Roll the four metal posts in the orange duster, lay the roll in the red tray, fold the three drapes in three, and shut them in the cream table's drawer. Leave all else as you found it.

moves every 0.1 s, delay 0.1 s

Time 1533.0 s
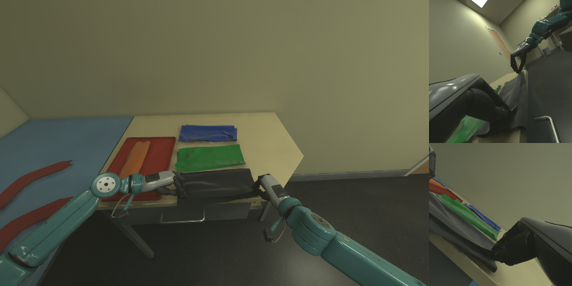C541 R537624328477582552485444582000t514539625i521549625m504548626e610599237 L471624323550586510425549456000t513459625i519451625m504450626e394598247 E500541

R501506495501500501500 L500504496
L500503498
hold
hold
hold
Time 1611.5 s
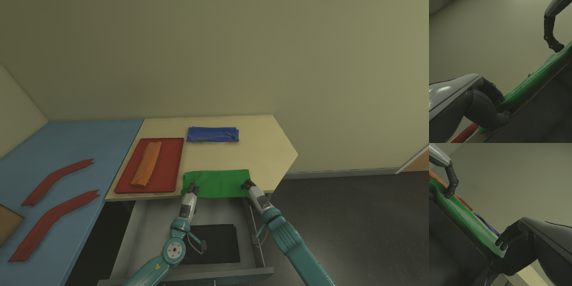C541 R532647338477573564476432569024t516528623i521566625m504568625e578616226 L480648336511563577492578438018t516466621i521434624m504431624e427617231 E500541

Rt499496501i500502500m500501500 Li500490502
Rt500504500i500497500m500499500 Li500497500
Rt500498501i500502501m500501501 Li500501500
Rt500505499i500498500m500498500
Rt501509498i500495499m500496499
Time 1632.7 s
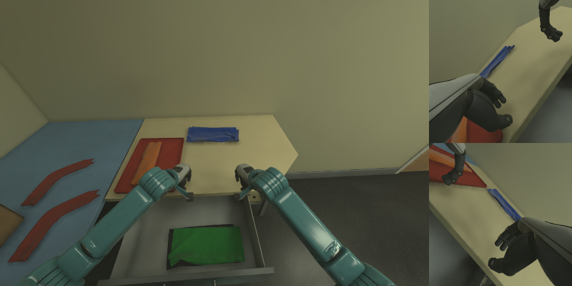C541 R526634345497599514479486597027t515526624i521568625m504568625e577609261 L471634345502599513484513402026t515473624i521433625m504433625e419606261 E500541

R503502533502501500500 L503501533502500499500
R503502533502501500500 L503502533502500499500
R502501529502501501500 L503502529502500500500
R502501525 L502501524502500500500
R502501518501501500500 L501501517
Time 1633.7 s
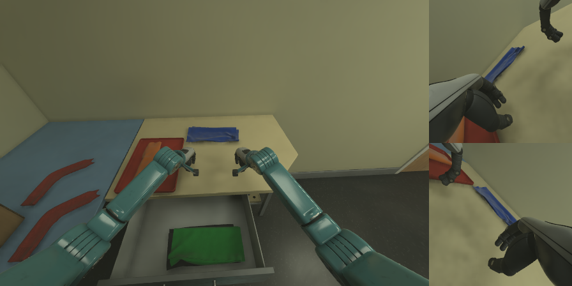C541 R527635364497599517482483597027t515526624i521568625m504568625e572603272 L473635364502599517484517403026t515473624i521433625m504433625e427601273 E500541

Lt501500500i500499500
Lt515495500i500489501m500495502
Lt539477492i502465498m500472504
Lt550458477i504442486m500440496
Lt538443462i505442476m500427480
Lt505440455i503460476
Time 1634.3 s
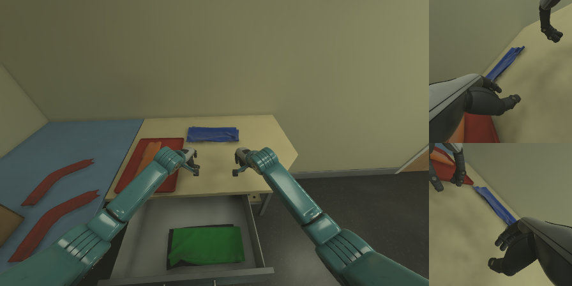C541 R527635364497599517482483597027t515526624i521568625m504568625e572603272 L473635364502599517484517403043t571428598i525372611m504366619e427601273 E500541

Li502479483
Lt488480484i501491491m501490491
Lt491494497i501495495m501493492
Rt500501500
Rt515507500i501512502m500505502
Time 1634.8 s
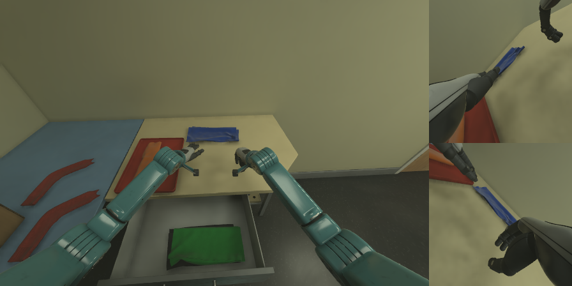C541 R527635364497599517482483597027t515526624i521568625m504568625e572603272 L473635364502599517484517403029t557397574i527357597m505348603e427601273 E500541

Rt538524493i502539497m499526504
Rt550542478i504556487m499558497
Rt538556462i505560472m500570482
Rt505560455i503536479m501559472
Rt490542466i501517487
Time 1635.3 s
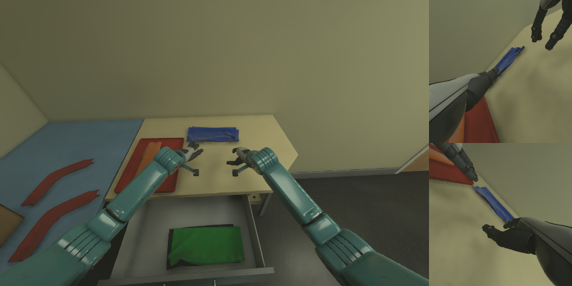C541 R527635364497599517482483597034t569592582i526637603m504645609e572603272 L473635364502599517484517403029t555396574i527356597m505347602e427601273 E500541

Rt488520484i501508492
Rt492505499m500504496
Rt496501502
R500499500i500502498
Rt498501499e504503503 Le496503502
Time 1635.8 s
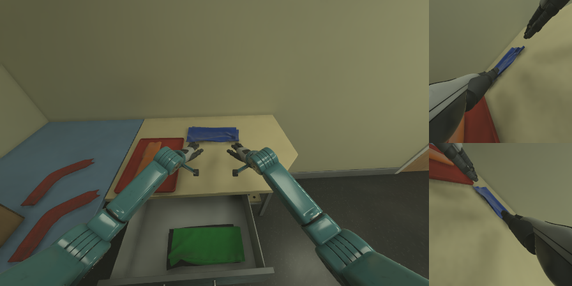C541 R527635364497599517482483597030t556603576i527643597m504653602e572603272 L473635364502599517484517403029t555396574i527356597m505347602e427601273 E500541

Re505507504 L500499500e495507504
Re503511504 Le496510504
Re502513504 Le497512505
R500498500e502515506 Le497515506
Re502517507 Le497517506
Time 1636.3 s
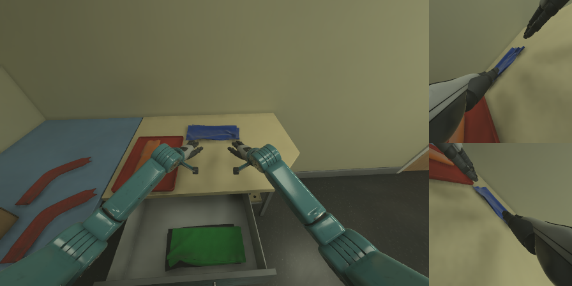C541 R527628362497599517482483597029t555604574i527643597m504653602e573602272 L473628362502599517484517403029t555396574i527357597m505347601e425600273 E500541

Re502518508 Le497518507
Re502519509 Le497518509
Re502519510 Le497519510
Re502519511 L500499500500500500500e498519510
Re501519511 Le498518510
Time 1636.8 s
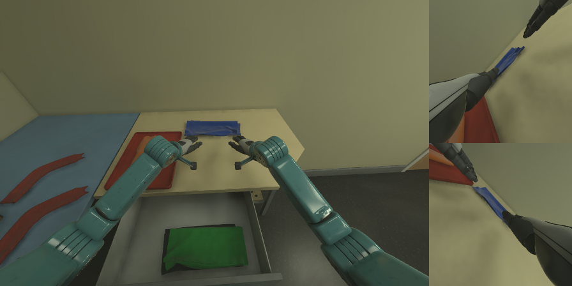C541 R528615357497599517482483597029t555604574i527643597m504653602e574600272 L473615357503598517484517403029t555396574i527357597m505347601e423597272 E500541

R500500500e501517511 Le499517510
R499501500500500500500e500516510 L500500500e500516510
Re500515510 Le500515510
Re500513509 L500501500e500512509
Re500510507 Le500510507
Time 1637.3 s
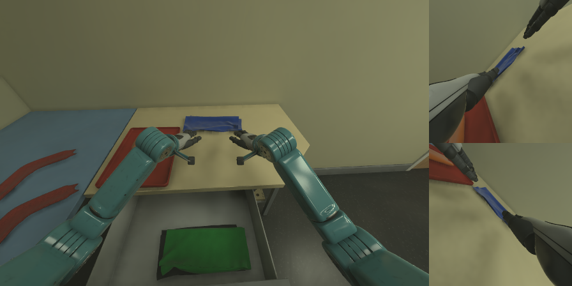C541 R527606353497598517482483597029t555604574i527643597m504653602e574599273 L473606352502599517484517403029t555396574i527357597m505347601e423596273 E500541

R500500500e500507505 L500501500e500507505
R500502500e500505503 Le500505504
hold
hold
hold
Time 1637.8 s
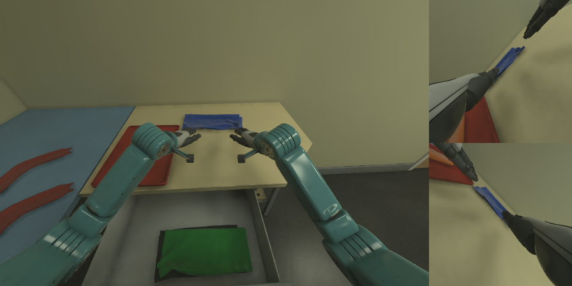C541 R527604352497598517482483597029t555604574i527643597m504653602e574599273 L473604351502599517484517403029t555396574i527357597m505347601e423596274 E500541

R500500500
hold
R500500501 L500501501
R500501503 L500501503
R499502506 L500502506
R497504511 L500503511500501500500
